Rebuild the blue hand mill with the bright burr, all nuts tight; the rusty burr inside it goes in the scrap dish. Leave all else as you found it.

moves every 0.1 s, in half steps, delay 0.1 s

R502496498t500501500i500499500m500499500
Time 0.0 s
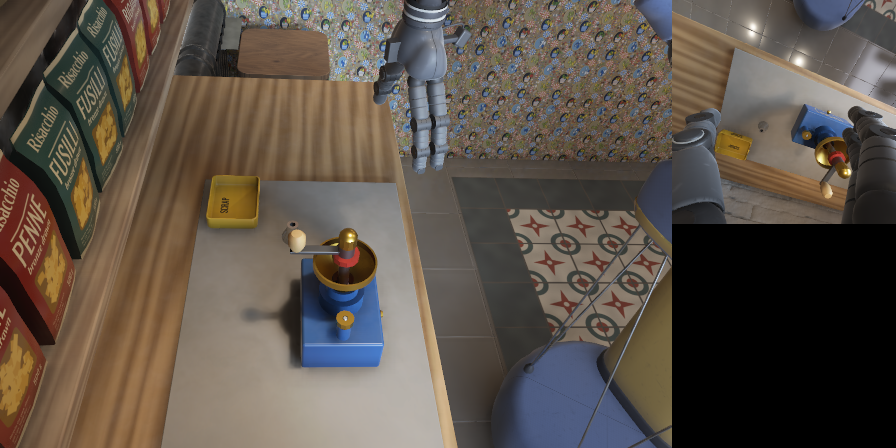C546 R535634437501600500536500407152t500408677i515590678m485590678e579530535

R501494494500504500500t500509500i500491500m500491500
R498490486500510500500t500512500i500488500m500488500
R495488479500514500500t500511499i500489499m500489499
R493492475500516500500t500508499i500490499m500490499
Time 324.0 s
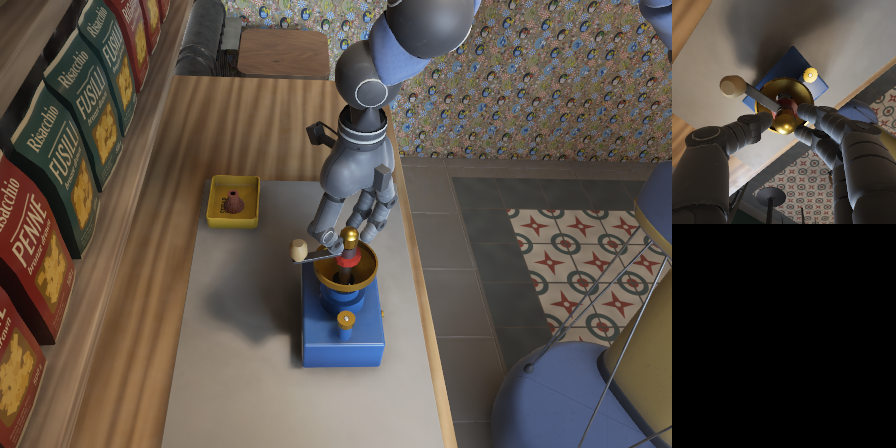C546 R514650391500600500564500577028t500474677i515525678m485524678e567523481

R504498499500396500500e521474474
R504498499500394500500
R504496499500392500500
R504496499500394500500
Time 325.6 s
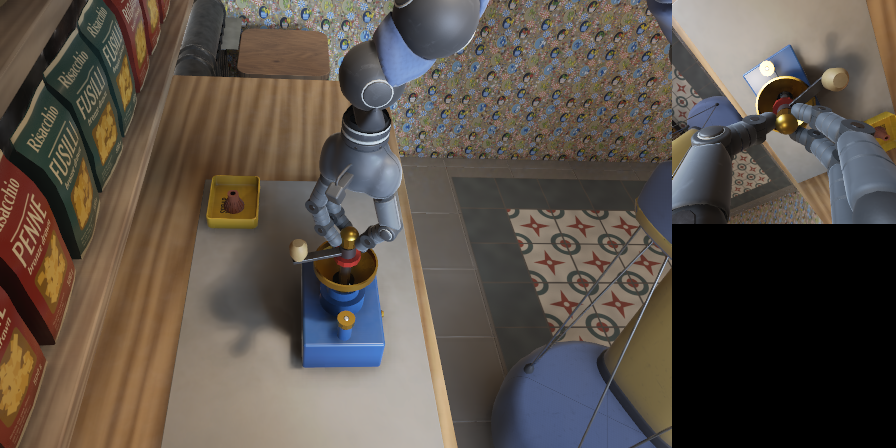C546 R515650391500600500418500558014t500481676i515518677m485517677e572516476

R500496496500608500500t500525489i500484494m500484494
R500496498500608500500t500524489m500485494
R500496500500608500500t500523489i500484494
R500496500500606500500t500522490i500485494m500486494
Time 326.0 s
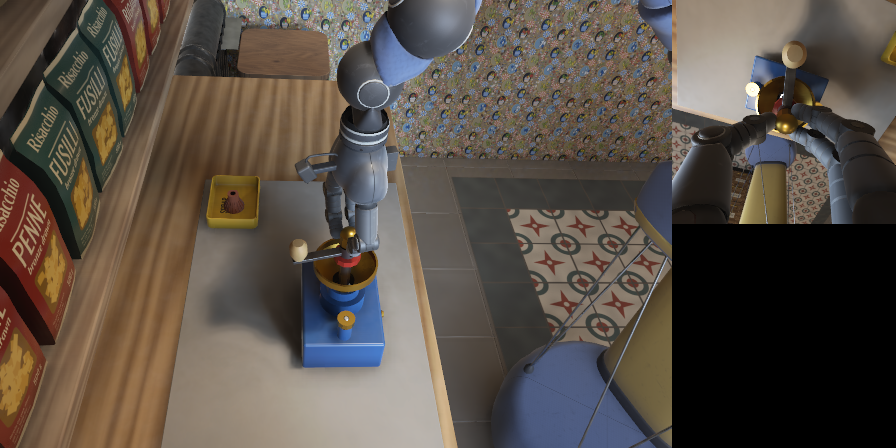C546 R514650390500600500491500600015t500480676i515518677m485517677e564527483

R500496500500606500500i500486495m500486495e476532513
R500496500500606500500t500521491m500487495
R502496500500606500500
R502496500500604500500e480534512
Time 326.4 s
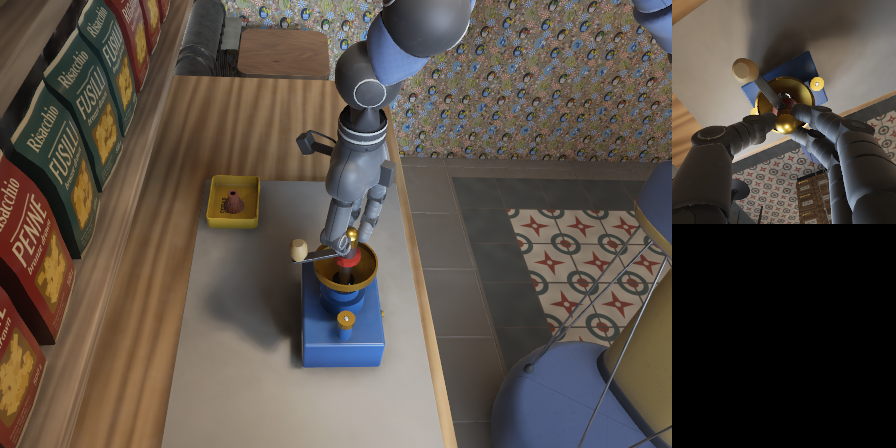C546 R514650390500600500554500584015t500480676i515518677m485518677e561531485

R502496502500604500500t500520491i500487495
R504496502500604500500t500519492i500488496m500488496
R504496500500604500500e481530508
R504496500500602500500
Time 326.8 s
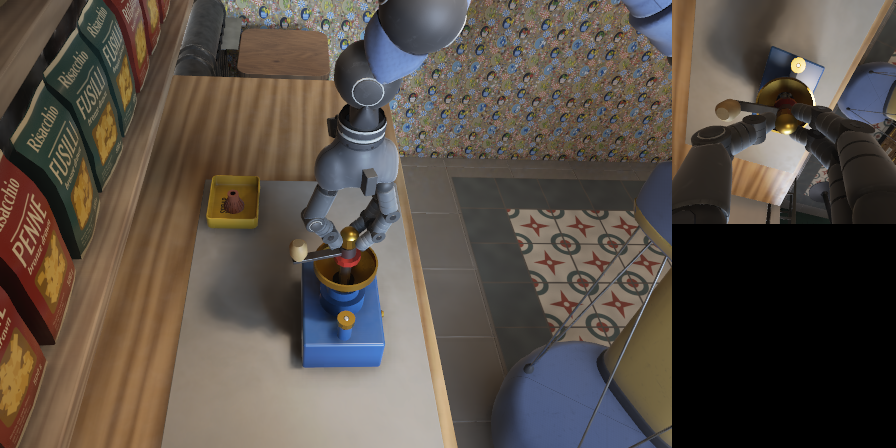C546 R514651391500600499597500524015t500480676i515518677m485517677e557538489

R504496500500600500500
R506496501500600500500t500518493i500489496m500489496e485526504
R506496501500600500500
R506496499500600500500t500517493
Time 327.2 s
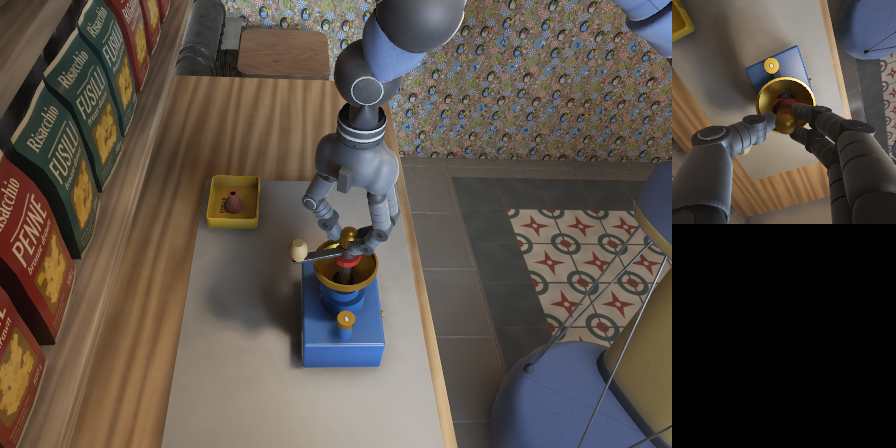C546 R514650391500600500588500453015t500480676i515518677m485518677e554543491

R506498499500600500500i500490496m500490496e486528502
R506496499500600498500t500516494i500491497
R506496497500600498500t500515494m500491497e488524501
R506498497500596500500
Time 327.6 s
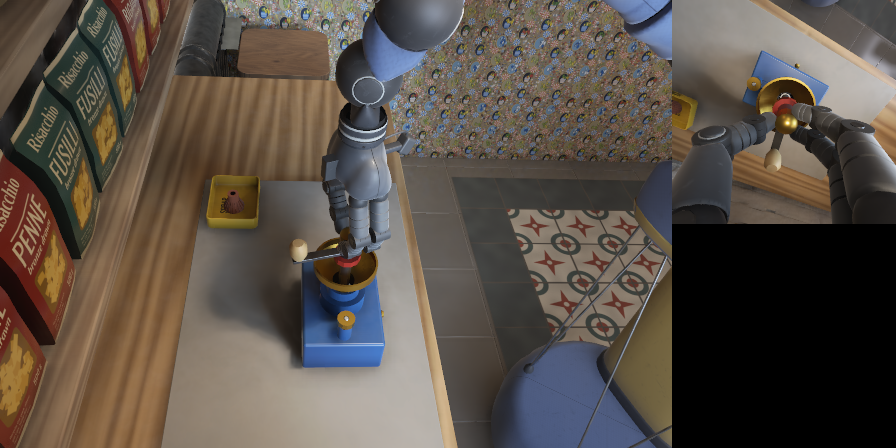C546 R514651392500600500535500406016t500480676i515518677m485518677e552547492

R506496497500594500500e490520501
R504496497500592500500e500498496
R504498497500592500500i500492497e505490493
R505496495500592500500t500514494m500492497
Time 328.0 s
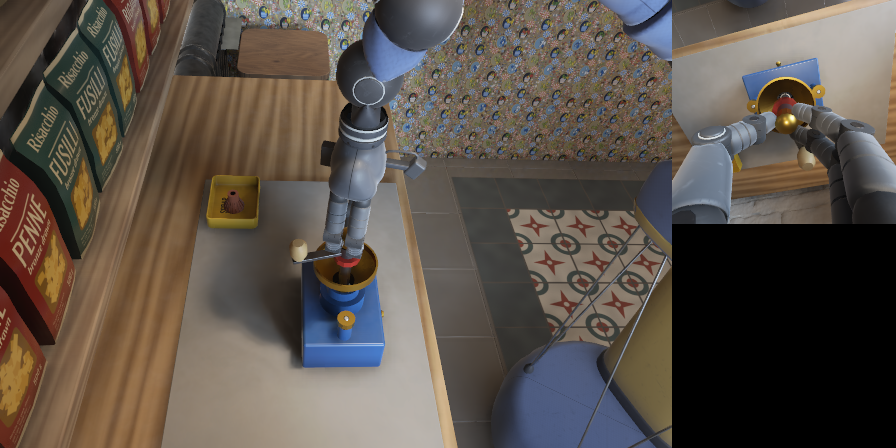C546 R514651392500600500461500408016t500480676i515519677m485518677e552549492

R504496497500592500500e492516501
R502498496500592500500
R505498495500580500500t500509496i500495498m500495498e498502498
R502496496500548500500t500502500i500499500m500499500e506486497
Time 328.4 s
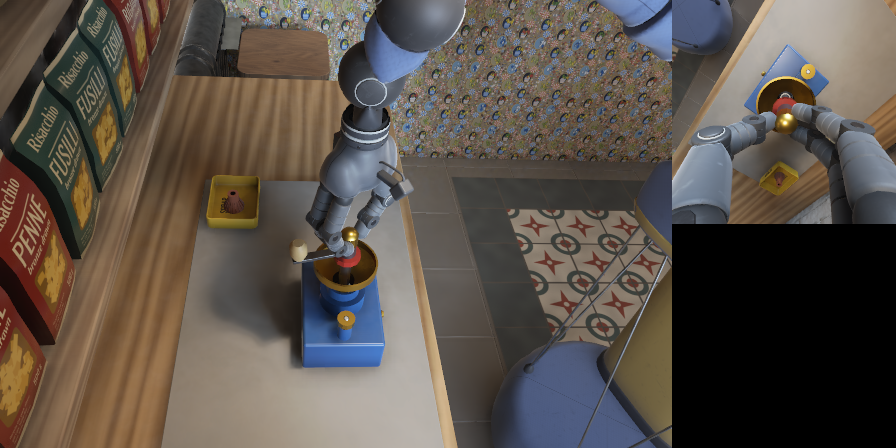C546 R515651392500600500414500450016t500479676i515518677m485518677e551550492

R502496496500504500500t500499500i500501500m500501500e509480495
R502496498500454500500t500498500i500502500m500502500e508482497
R502498498500418500500t500497500i500504500m500504500
R502498500500402500500t500497500e508484497
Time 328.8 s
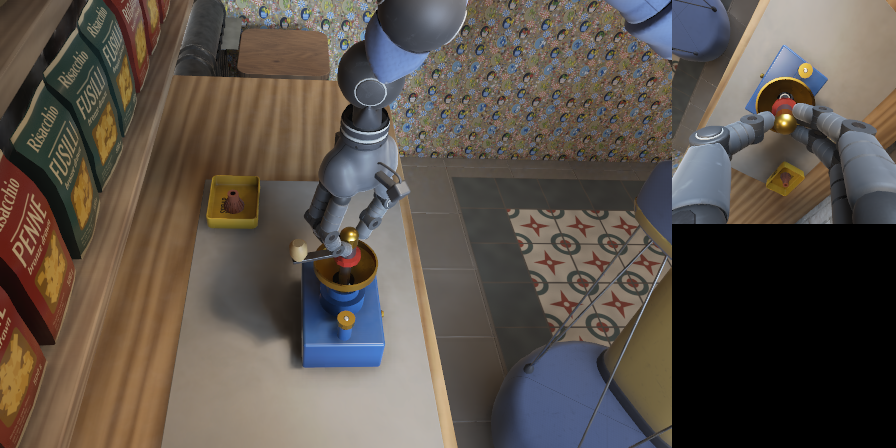C546 R515651391500600500428500431022t500476677i515521677m485521677e553546491

R502498500500400500500i500502500
R502496500500400502500i500501500m500502500e511478493
R500496498500400502500i500502501
R500496500500400500500m500502501e511480491
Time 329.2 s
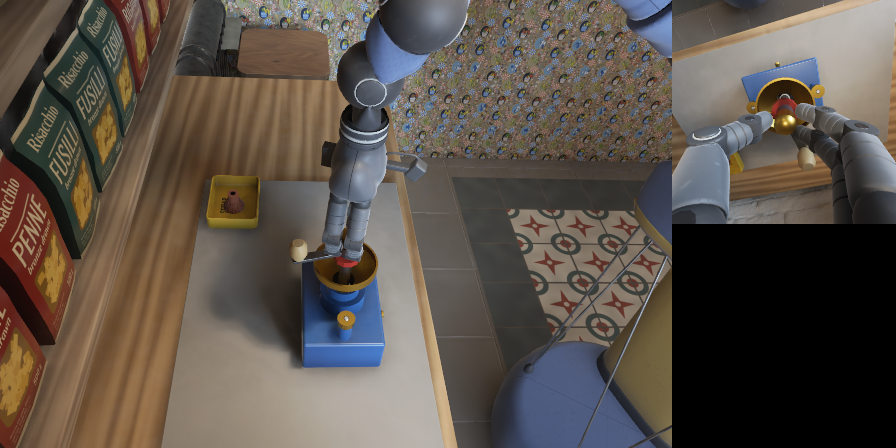C546 R514651392500600500483500401026t500474677i515523677m485523678e555542490

R500496498500400500500
R502498498500400500500t500499500e511478489
R502496498500398500500
R502496498500396500500
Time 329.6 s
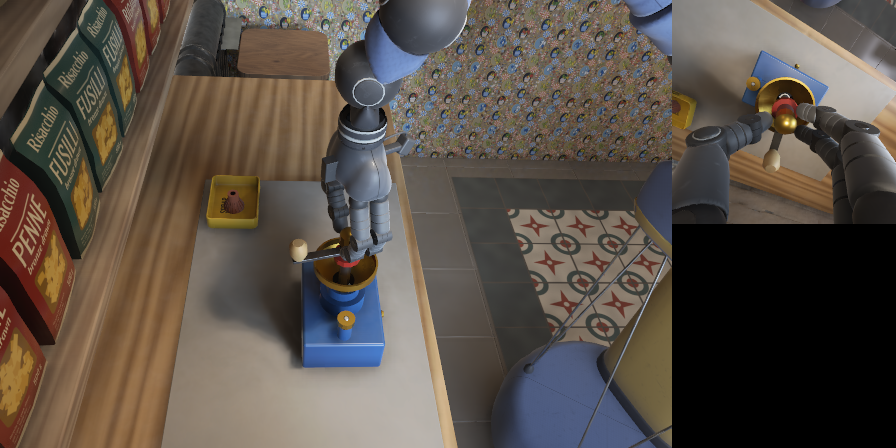C546 R514650391501600500561499420028t500474677i515524678m485525678e558536488

R502498498500396502500e514476484
R500498496500396502500
R502496496500396502500
R502496496500396500500e516476482
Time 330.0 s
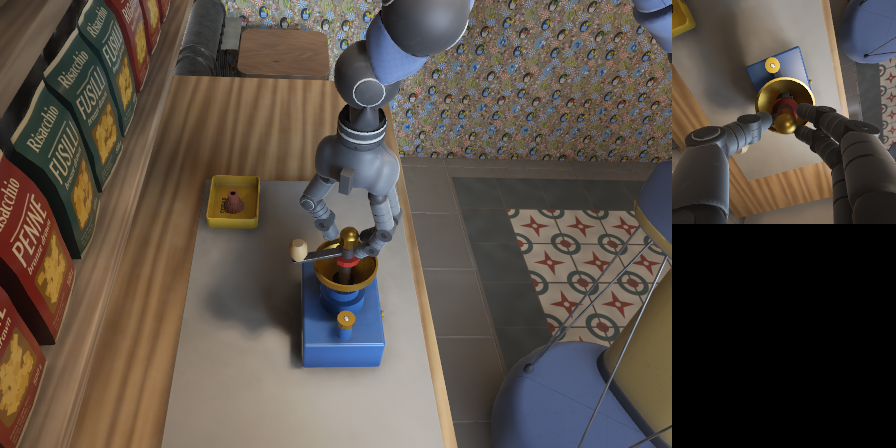C546 R514651391500600500599500483029t500473677i515524678m485525678e562530485

R502496498500396500500
R504496499500394500500
R504496497500394502500e521472478
R504498497500396502500
